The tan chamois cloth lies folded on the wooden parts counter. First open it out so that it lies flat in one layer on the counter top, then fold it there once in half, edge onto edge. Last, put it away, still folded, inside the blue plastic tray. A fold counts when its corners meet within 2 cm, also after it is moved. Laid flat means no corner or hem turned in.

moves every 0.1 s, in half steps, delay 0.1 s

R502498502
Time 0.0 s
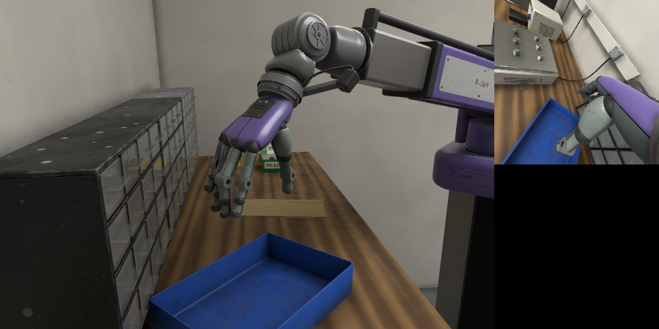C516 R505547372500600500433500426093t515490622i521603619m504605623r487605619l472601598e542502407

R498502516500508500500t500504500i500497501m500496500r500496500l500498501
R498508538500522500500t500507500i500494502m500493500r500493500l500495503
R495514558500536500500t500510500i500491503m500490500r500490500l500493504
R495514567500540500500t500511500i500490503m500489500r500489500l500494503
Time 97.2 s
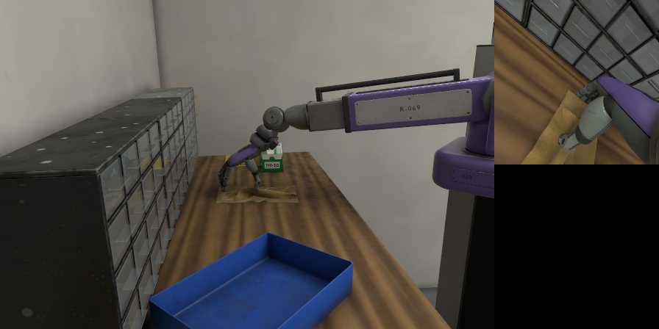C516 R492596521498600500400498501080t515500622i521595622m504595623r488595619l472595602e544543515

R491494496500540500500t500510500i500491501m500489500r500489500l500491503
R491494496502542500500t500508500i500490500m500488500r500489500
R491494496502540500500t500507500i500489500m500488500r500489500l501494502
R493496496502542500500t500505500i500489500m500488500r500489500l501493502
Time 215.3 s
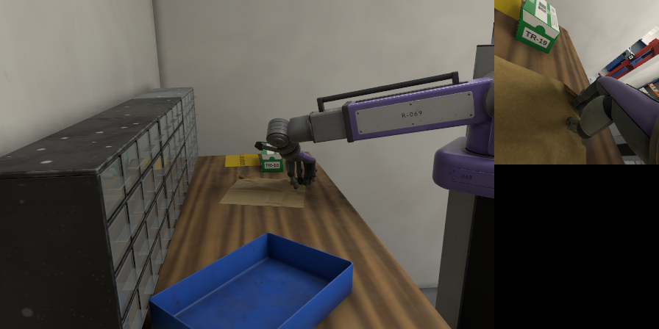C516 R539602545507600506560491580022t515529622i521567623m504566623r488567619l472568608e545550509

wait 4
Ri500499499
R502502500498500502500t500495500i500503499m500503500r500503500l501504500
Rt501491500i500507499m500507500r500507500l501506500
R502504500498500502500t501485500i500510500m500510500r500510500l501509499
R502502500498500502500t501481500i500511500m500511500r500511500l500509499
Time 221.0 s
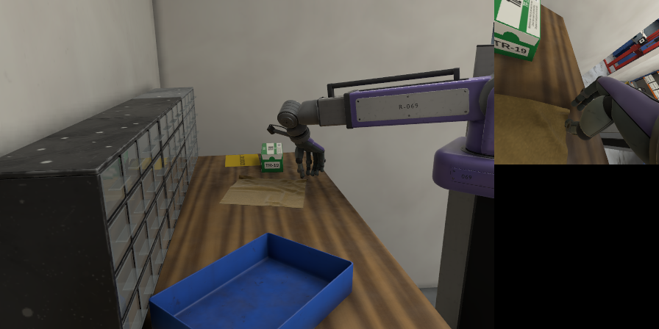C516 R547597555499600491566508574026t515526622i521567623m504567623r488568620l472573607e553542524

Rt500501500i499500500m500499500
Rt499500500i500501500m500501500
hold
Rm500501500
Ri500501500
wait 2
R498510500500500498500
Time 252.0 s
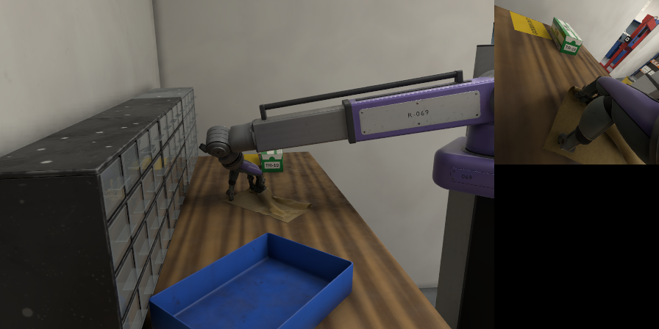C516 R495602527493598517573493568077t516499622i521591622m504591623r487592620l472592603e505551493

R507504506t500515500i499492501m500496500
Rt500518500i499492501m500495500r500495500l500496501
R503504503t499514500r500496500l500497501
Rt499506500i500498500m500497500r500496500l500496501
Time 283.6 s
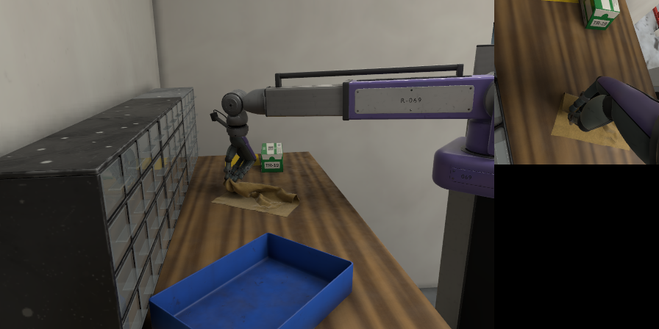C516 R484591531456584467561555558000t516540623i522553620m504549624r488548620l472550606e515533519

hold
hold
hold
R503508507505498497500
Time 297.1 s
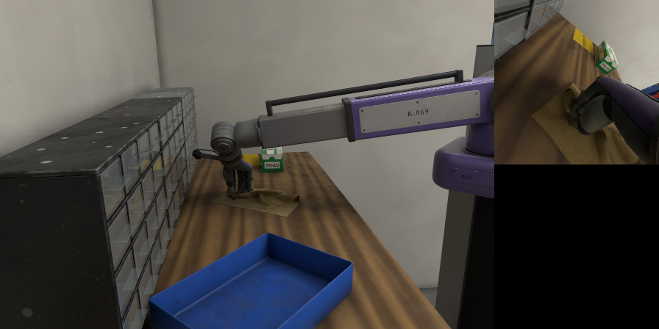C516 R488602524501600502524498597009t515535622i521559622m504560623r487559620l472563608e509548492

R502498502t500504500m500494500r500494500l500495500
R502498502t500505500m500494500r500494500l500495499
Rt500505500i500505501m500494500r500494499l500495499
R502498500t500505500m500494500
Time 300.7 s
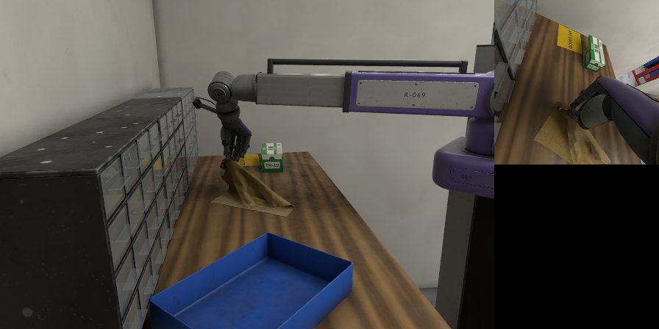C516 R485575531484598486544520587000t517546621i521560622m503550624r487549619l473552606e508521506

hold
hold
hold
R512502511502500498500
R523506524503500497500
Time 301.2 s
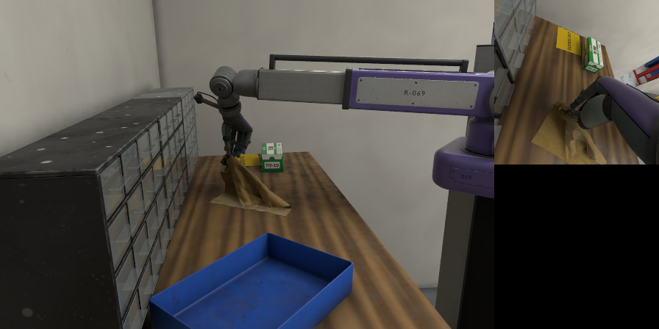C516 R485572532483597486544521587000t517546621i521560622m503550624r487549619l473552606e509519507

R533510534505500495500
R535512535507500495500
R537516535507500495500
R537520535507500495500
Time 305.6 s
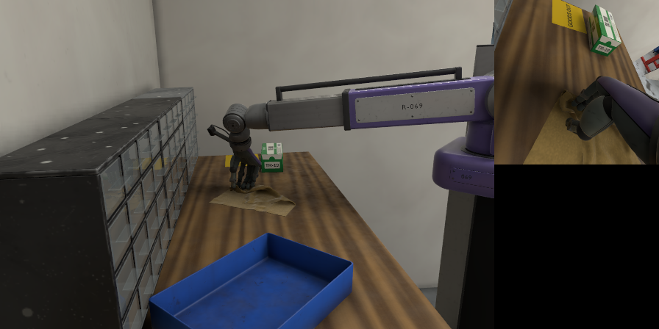C516 R490598536474595484549527583026t515527622i521568623m504568623r487568619l472571608e516541512

R501466496
R502460482503500495500
R505460468504502491500
R509466451505502485500
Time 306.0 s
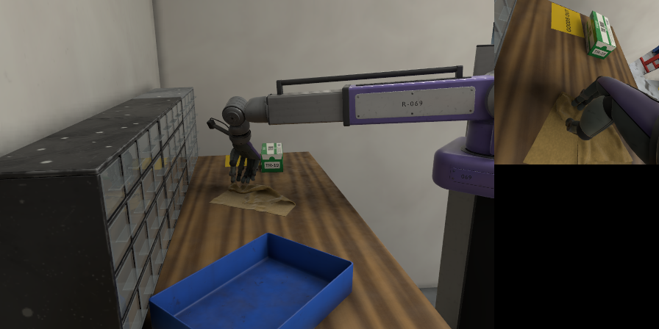C516 R490592535475596484550527583026t515527622i521568623m504568623r487569619l472572608e516536511

R513472441506502483500
R515484434508502483500
R517494432508502483500
R519500434506502483500
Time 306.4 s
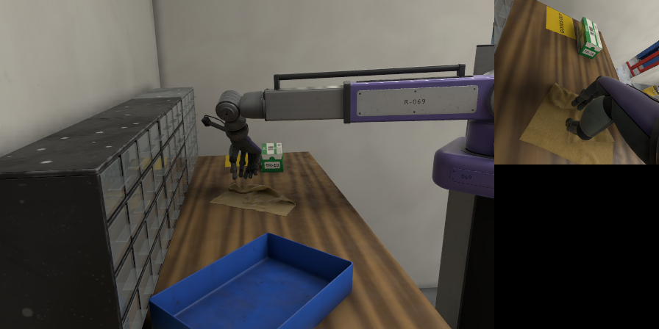C516 R492587525485598489553518583026t515527622i521568623m504568623r487569619l472572608e513532500

R518502436505502485500
R518502445504502491500
R516502454
R510500474498500498500
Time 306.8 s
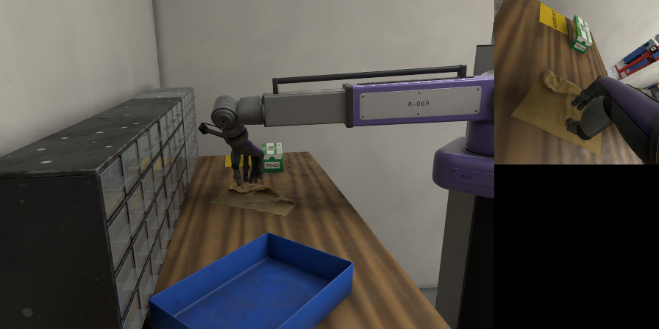C516 R496588513494600493555509583026t515527622i521568623m504568623r487569619l472572608e511534488

hold
hold
hold
R502512502504496499500
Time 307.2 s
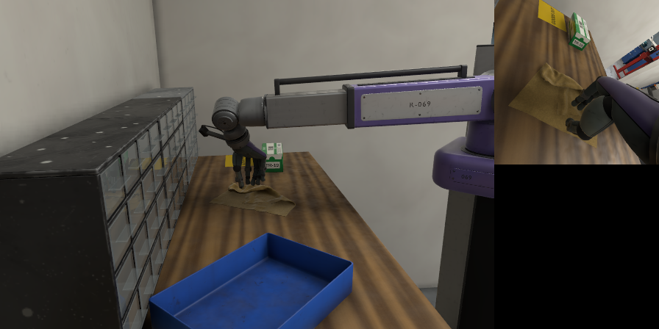C516 R497588510495600493556509583026t515527622i521568623m504568623r487569619l472572608e512534486

R503526505509492496500
R502540509512488492500
R502544509512486492500
R504544509509490496500
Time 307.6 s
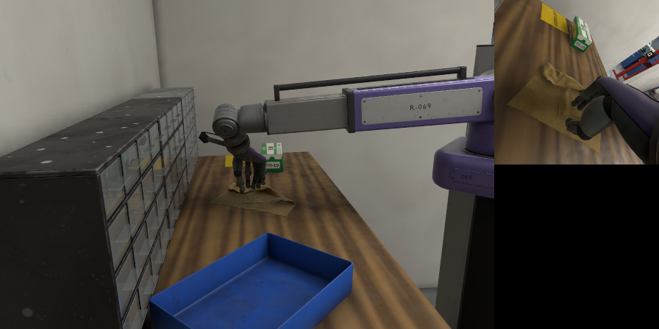C516 R497592511498600497552504585026t515527622i521568623m504568623r487569619l472572608e512539484

R505540507
R503530505
R502520500
R500510498
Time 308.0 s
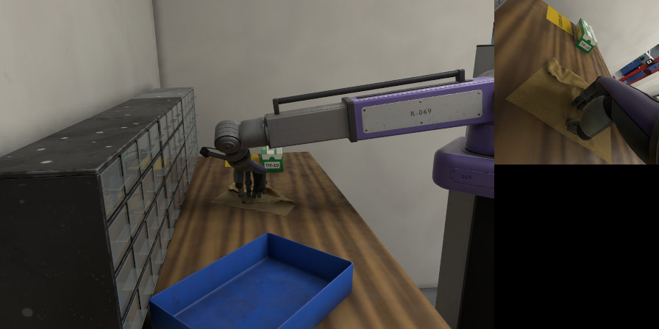C516 R498600512500600501548499588026t515527622i521568623m504568623r487569619l472572608e512547483

hold
hold
hold
Rt500503500i500492499m500496500r500497500
R500498500t500505500i500491499m500495500r500495500l500499500
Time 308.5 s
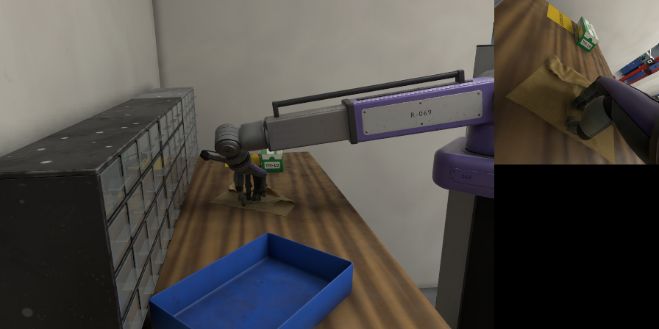C516 R498602512500600501548499588026t515527622i521568623m504568623r487569619l472572608e512548483

R500498502m500495500
R502498502t500504500i500495499m500495500r500495500
R503498503t500504500i500495499m500495500r500495500l500498500
R503498503502500498500t500504500m500495500r500495500l500497500
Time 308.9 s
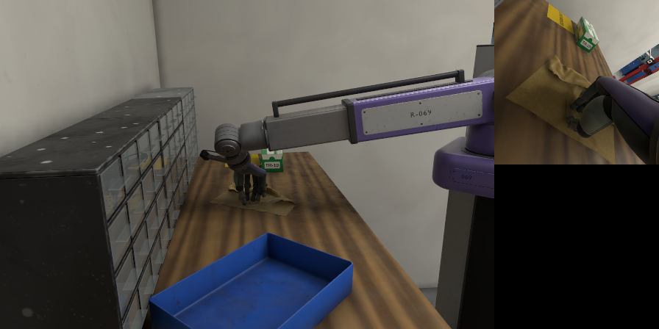C516 R498602513500600501548499588013t515532622i521558622m504562623r487563619l472571608e512548484

Rt500504500i500496499m500494500r500495500
R502500502t500504500i500496499m500494500r500495500
Rt500504500i500496499m500494500r500495500l500498500
R503498503t500504500i500496499m500494500r500495500l500497500
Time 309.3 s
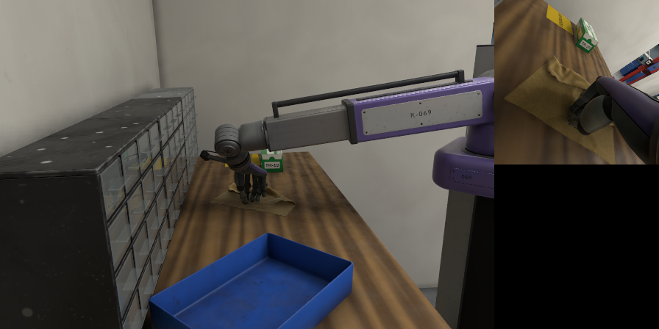C516 R498602513501600502548498588002t515537622i521553621m504555623r487557619l472568608e512548484

Rt500504500i500496499m500494500r500495500l500494500
Rt500504500m500495500r500495500l500493500
Rt500505500r500495500l500493500
Rt500506499l501493499
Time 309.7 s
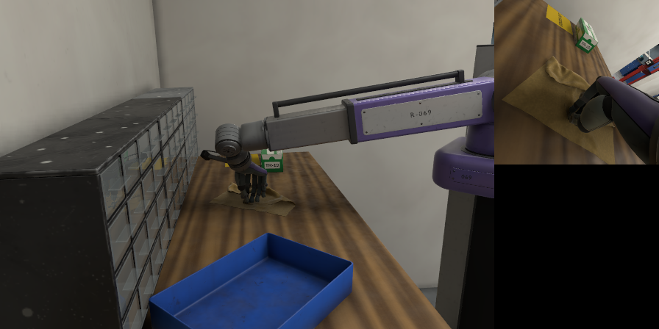C516 R498602514501600502548498588000t515539622i521550620m504549623r487551619l472563608e512548484

Rt500506499l501493499
Rt500507499
hold
Rt501505498i500498500m500498499l500497499
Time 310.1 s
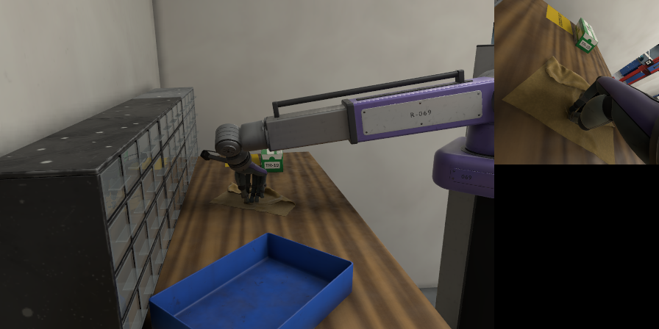C516 R498602514501600502548498588000t515541623i521551620m504549624r487548619l473554607e512548484

Rt501511495i500495498m500496498l500496499
Rt502516492i499492497m501494497
Rt502517492i499491496
hold
R500494500t502511495i499494498m500498498r500503501l499503501
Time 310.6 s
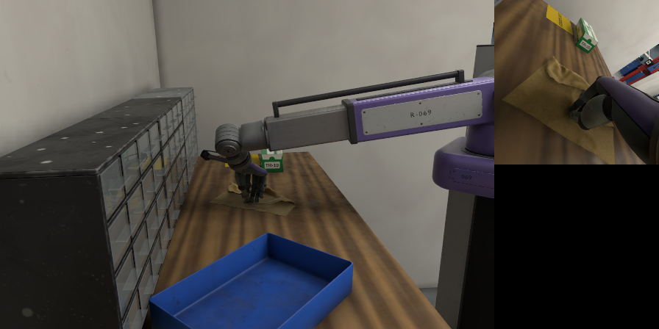C516 R498602514501600502548498588000t515544622i521552620m504548624r487548619l473550606e512548484

R500490500t501498498i500504501m499507500r500509501l499509502
R498488500502512500500t500486500i500513503m499515500r499516501l499513502
R496490499502526502500t500484500i500512502m500516500r500515500l500514501
R492492498502538502500i499512502m500511500r501510499l500512500
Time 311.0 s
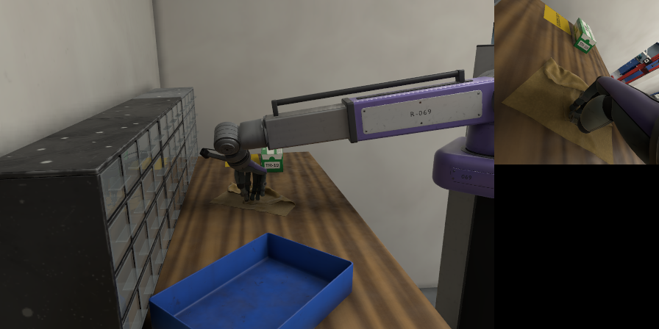C516 R498600514501600502552498585005t515538621i522559622m504558623r487559621l471560608e512547484

R492494498502540502500m500507499r501506499l501507500
R492496498503538503500
R494496499502536502500l501502500
R496498499502524502500r500501500
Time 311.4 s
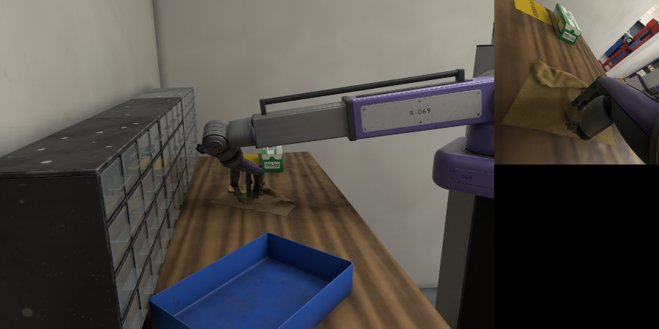C516 R496599513500600504570498571024t515528622i521567623m504567623r488567620l472569608e505547486

R498498500500512500500
hold
hold
R500504498
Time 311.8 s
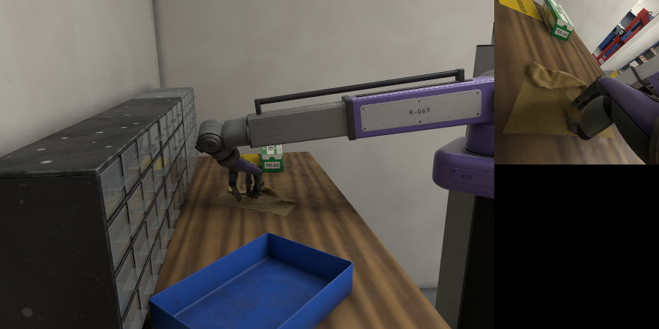C516 R496599513500600504578498563025t515528622i521568623m504568623r487568620l473570608e501547488

R500510498500500502500
R498514498
R500512498
R500508498
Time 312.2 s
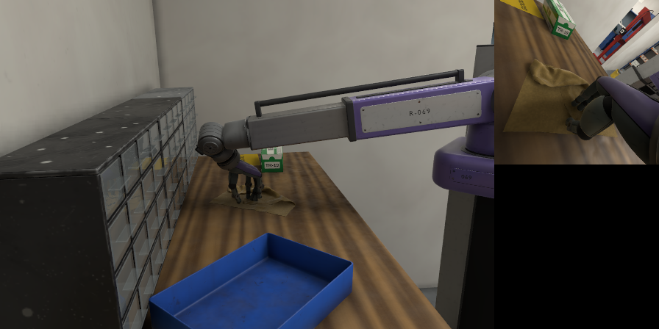C516 R495601513499600504578498563025t515528622i521568623m504568623r487568620l473570608e502548488

R500502498
hold
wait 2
R502498500498498502500t500503500i500492499m500497500r500496500l500502500
R504498501t500504500i500491498m500496500r500495500l500501500
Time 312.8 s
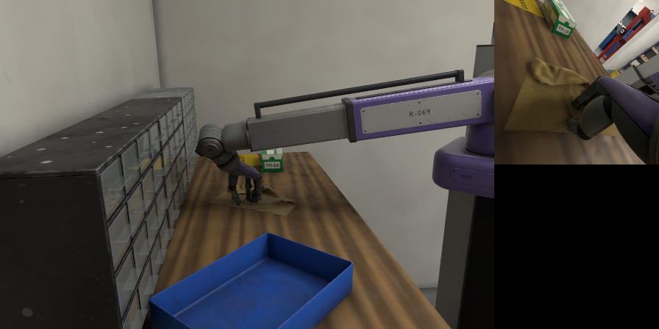C516 R495602513499600504578498563025t515528622i521567623m504568623r487568620l473570608e501549488

R504498501497500503500t500504500m500496500r500495500
R504498501t500504500i500497499m500496500r500494500l500499500
R503498503497500503500t500503500i500501500m500496500r500495500
R505498503497500503500t500503500i500502501m500496500r500494500
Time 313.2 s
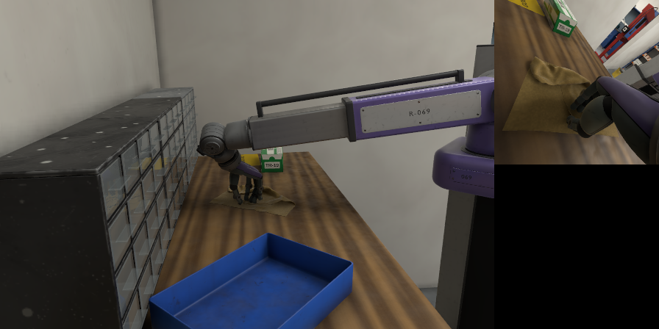C516 R496602513497600502578501563014t515532622i521559622m504563623r487562620l472571608e503548488

R505498503t500504500m500496500r500494500l500499500
Rm500496500r500494500l500498500
R503498503498500502500t500503500i500498499m500496500r500494500
R503498503497500503500t500503500i500496499m500496500r500494500
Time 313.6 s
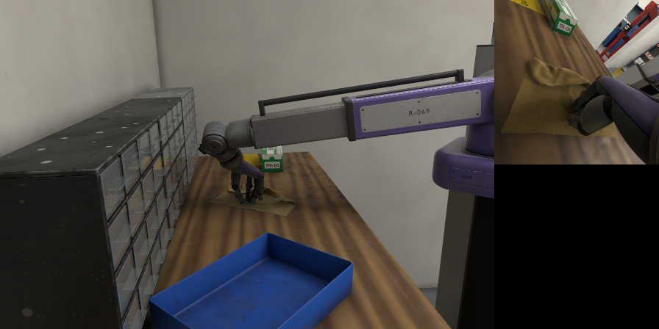C516 R496602514496600501577503563008t515536622i521561622m504558623r487554620l472569608e504548489

R504498501497500503500t500503500i500498499m500496500r500494500l500499500
Rt500504500i500501500m500495500
Rm500495500
Rt500504500i500503501m500495500
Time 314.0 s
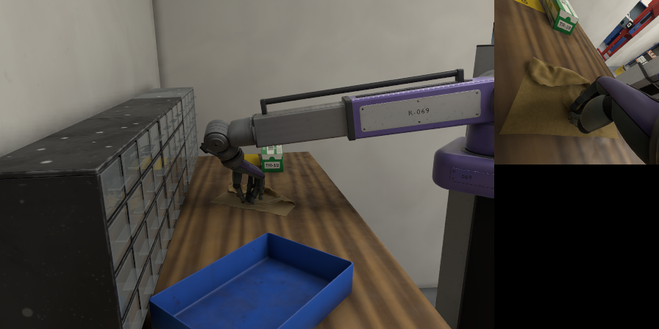C516 R497602514494600499577505563002t515539622i521558621m504553623r487548620l472568608e505547490

Rt500504500m500495500
hold
Rt499504500i500499500l500504500
Rt499505500i500498500
Rl500504500
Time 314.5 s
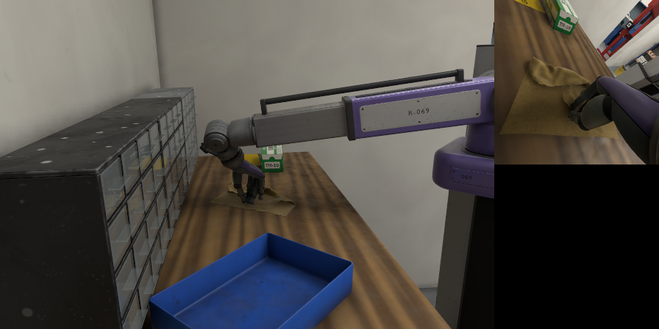C516 R497602514494600499577505563000t516543622i521561622m503548623r487547620l472568608e505547490

Ri500497499l500503500
Rt500504499i500496499l500503500
hold
Ri500502500
Ri500502500
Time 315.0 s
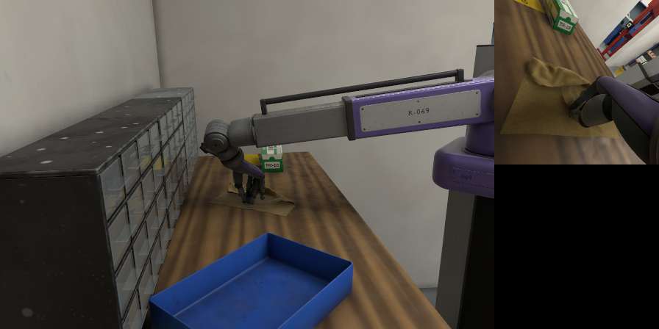C516 R497602514494600500577505563000t516545623i521557622m503549624r487547620l472574608e505547490

hold
R502496500i500502501
R502488500
R502478500
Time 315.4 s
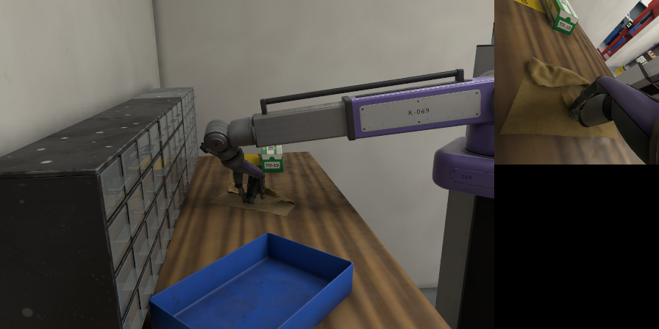C516 R497601514494600499577505563000t516546623i521560622m503549624r487547620l472574608e505547490

R504472501i500498500
R506472501t499502499i500496499
R509472504i500496499
R509472504i500496499
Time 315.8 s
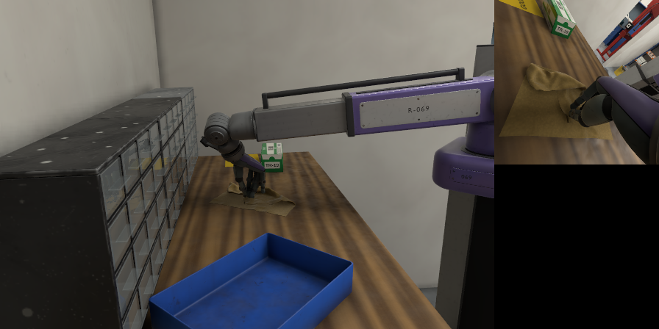C516 R497597514494600499577505563000t516546623i521559622m503549624r487547620l472574608e506543490

R509472504t499499499i500501500m501502499r500503500
R508478502t499499499r500504500
R506486501
hold
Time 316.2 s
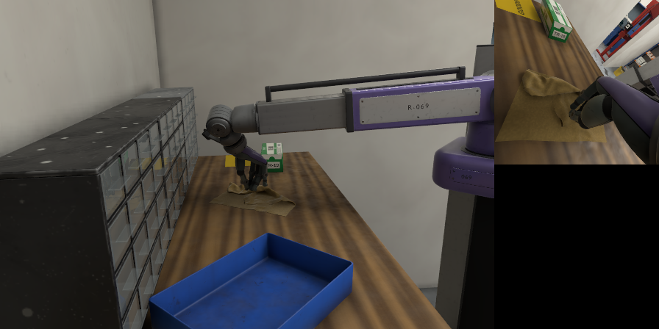C516 R499592515494600499577505563000t516545622i521559622m504551623r488550620l472574608e507539491

Ri500501500r500501500
Rt500503499i500503501m500499500r500502500l501501500
R500500498500498500500t500506497i500502500m500498499
R501504496500486498500t500501499i500503501m500502500r500505500l501500500
R501508496503472497500t499488500i500505500m500511500r499510501l500499500
R503510497503462497500t499479502i500508501m500515501r500517500l500497500
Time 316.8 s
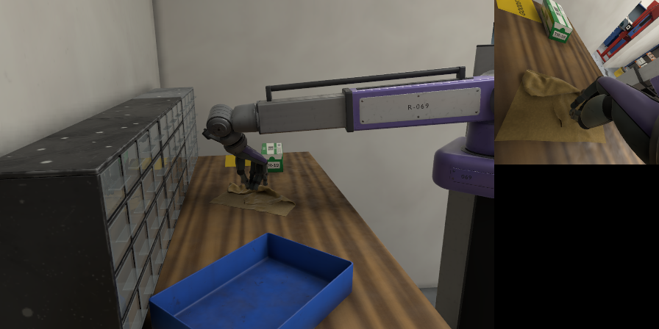C516 R499592515494600499576505565000t516547621i521561622m504551623r488553620l473575608e508539491

R503510495503458497500t499480501i500507500m500517501r499513500
R503512495503458497500m500511500r501509499
R503514495503458497500
R503512495503460497500
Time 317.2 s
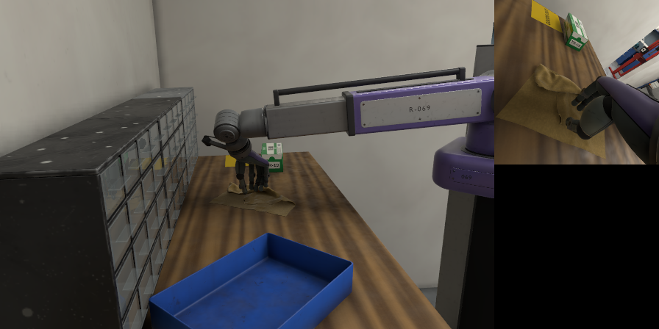C516 R499594514497600500559502581025t515528622i521569623m504567624r487568620l472572608e513541486

R503512497505460497500r500501500
R503512497505464497500
R502514498503470497500
R500510498500482498500
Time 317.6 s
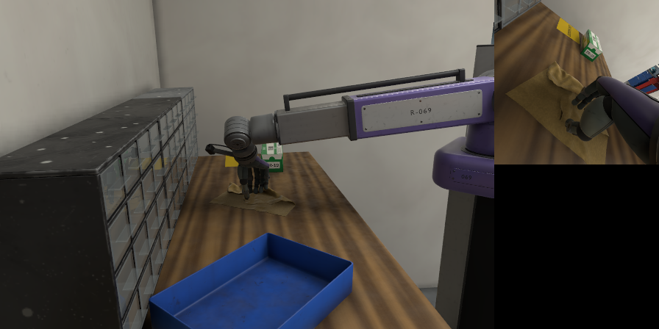C516 R500597513500600502532498595030t515525622i521570623m504571623r488570619l473572608e519544483

hold
hold
hold
R502504500502500500500
R502512500
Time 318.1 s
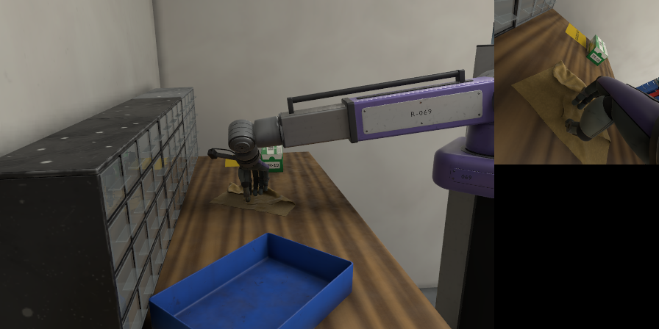C516 R500599513501600502524498597030t515525622i521570623m504571623r488570619l473572608e521546482

R502516498502500500500
R502514498502500500500
hold
R500504500
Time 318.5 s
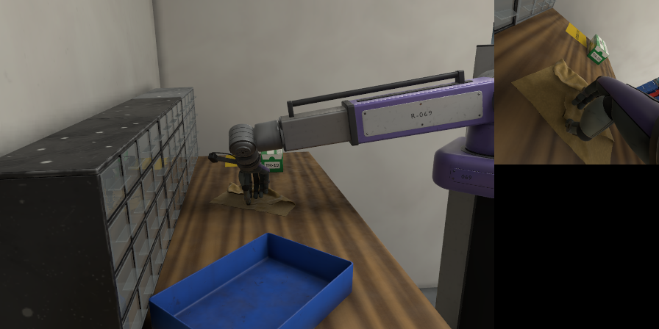C516 R500601513500600503524497597030t515525622i521570623m504571623r488570619l473572608e521548481

R500500500
hold
hold
Rt500503500i500498500m500496499r500497500l500495500
R500498502498500500500t500504500i500496500m500494499r500495500l500493500
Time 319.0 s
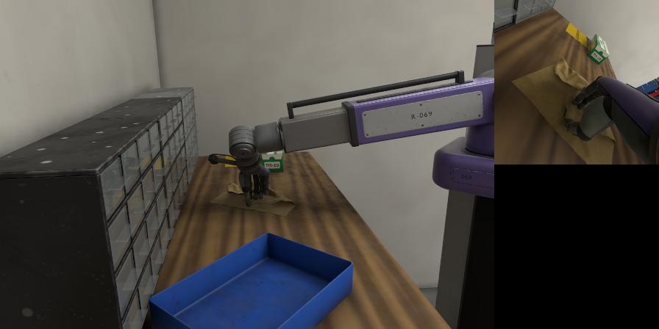C516 R500602513500600504524496597030t515525622i521570623m504571623r488570619l473572608e521549481

R501498504t500504500m500494500l500493500
R501498504496500501500t500504500i500496500m500496500r500495500l500494500
Rt500504500i500496500m500496500r500495500
R502498502i500496500m500495500r500495500l500496500
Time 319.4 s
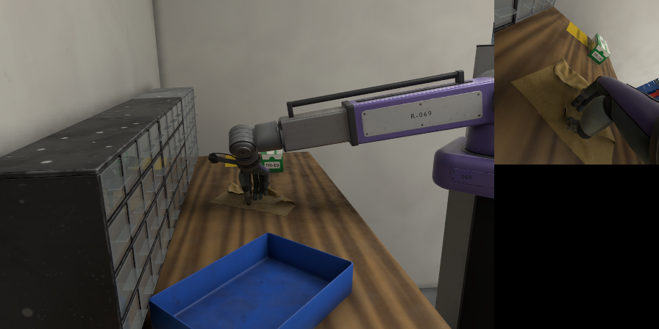C516 R500602514500600502524498597020t515530622i521566623m504564623r488565619l472564608e521548482

R503498505t500504500i500495499r500495500l500496500
Rt500504500i500495499m500496500r500495500l500496500
R502498502502500500500t500504500m500495500r500495500l500496500
R502498502t500504500i500499500m500495500r500495500l500496500
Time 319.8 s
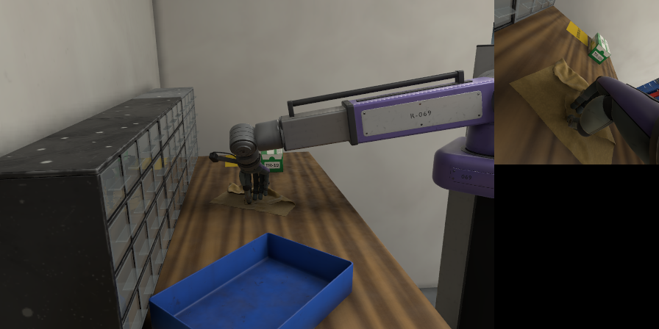C516 R500602515500600501524499597011t515534622i521560622m504559623r488559619l472560608e522548483

R502498502t500504500m500495500r500495500l500496499
R502498502t500504500m500495500r500495500l500495499
R502498502t500504500i500498499m500495500r500495500l500495499
Rt500504500i500496499m500495500r500495500l501500500
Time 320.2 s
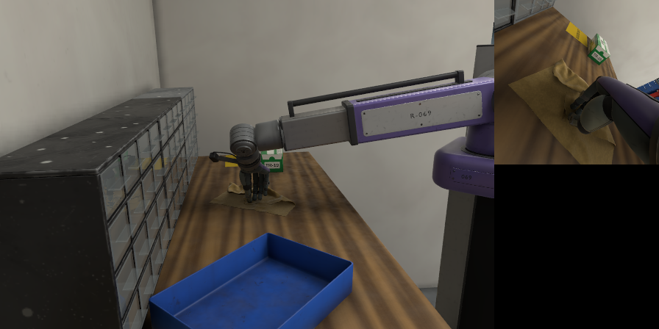C516 R500602515500600502524498597002t515539622i521559622m504553623r488552620l472554607e522548483

Rt500504500i500497499m500495500r500496500l501500500
Rt500504500i500502501l500498500
Rt500504500
Rt499505500
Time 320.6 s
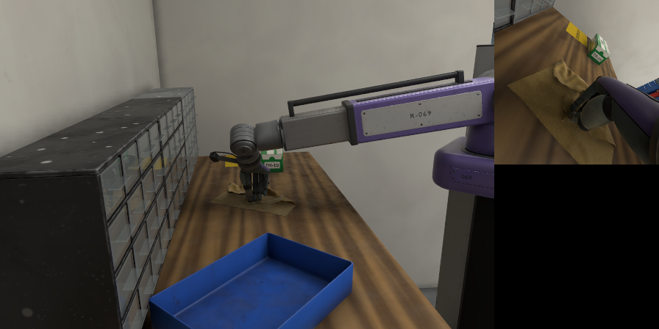C516 R500602515500600502524498597000t516542622i521557621m504549623r488548620l472553607e522548484

Rt499505500i500499500
Rt499505499i500496499
hold
Ri500496499
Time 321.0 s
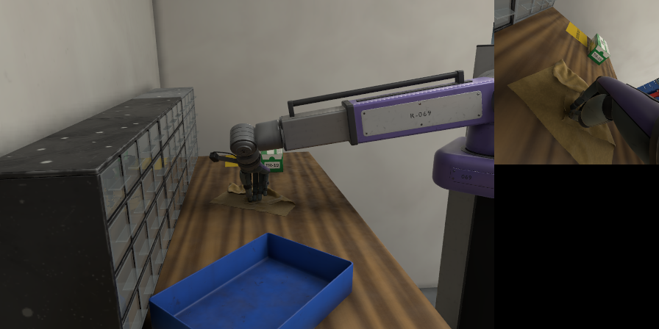C516 R500602515500600502524498597000t515545623i521557622m504549624r488548620l472550606e522548484

hold
R500496498t500496499i500498500m500504499r500507500l500506501
R500490498t500493499i500502500m500508499r500511500l501509501
R501488494504500499500t500490499i500506501m500511500r500511500l501511501
R501490488511500496500t500489500i500509502m500510500r500509500l500512501
R500496484513500495500t500488500i500511501m500510499r500509500l500509500
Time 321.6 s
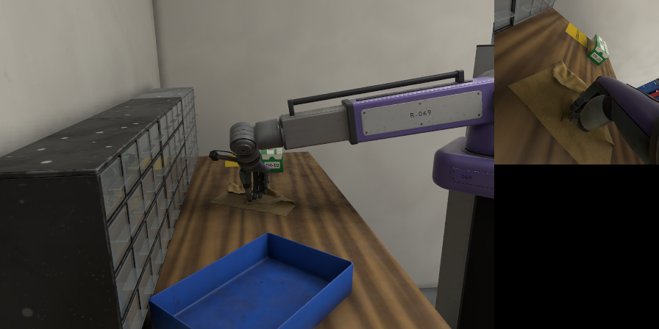C516 R500600515500600503524497597003t515539622i521557622m504556623r488557620l473558608e522547483

R500502484513500495500t500488500i500512501m500510499r500512500l501508500
R503504488511502498500i500509500m500510500r500510500l500508500
R501502494r500507500l500507500
R500498498502500500500i500501499m500503500
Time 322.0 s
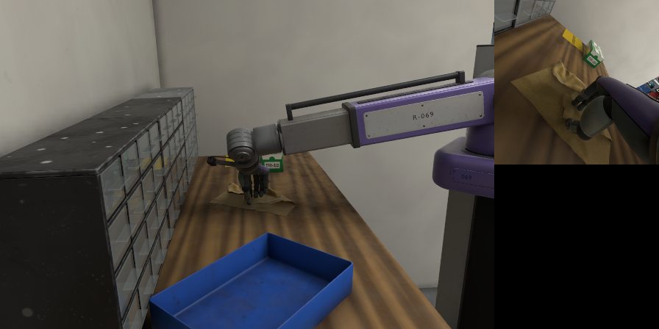C516 R500601512503599512524488596029t515525622i521571624m504568623r488569620l473569608e520550478

hold
Ri500499500
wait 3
R502502500
hold
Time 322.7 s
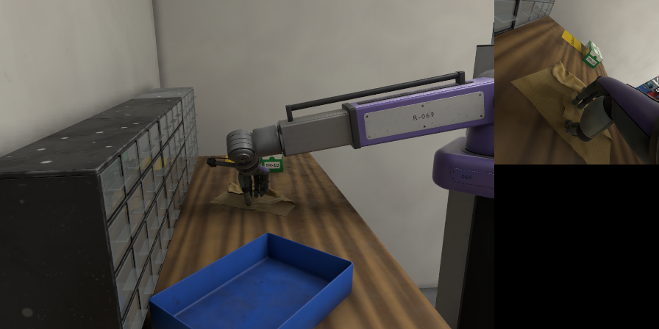C516 R500600512503599512524487596033t515523622i521571623m504571623r488572620l472574608e520550477

R500502498
R500502498
hold
R502502500
